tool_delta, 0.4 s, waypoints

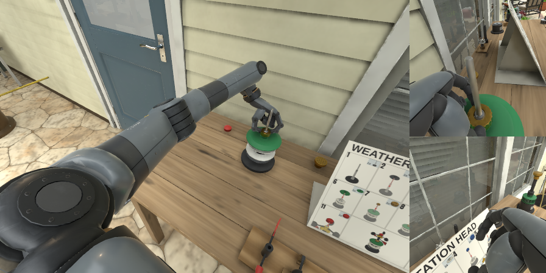R 581 320 172, 0 82 57, 99 9 -12, 25, tips 17 18 108, 26 74 109, 6 44 75, -13 40 67. L 228 489 526, -4 88 -47, -100 -5 -2, 16, tips 17 -24 108, 26 -67 109, 6 -45 64, -14 -42 57. Base. Head 36 44. Camera 1403, 0 69 72, 100 0 0

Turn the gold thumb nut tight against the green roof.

R500501500500500500501t500500500i500500500m500500500r500500500 L501500501500500497502t500502500i500499500m500500500r500501501 B500500500
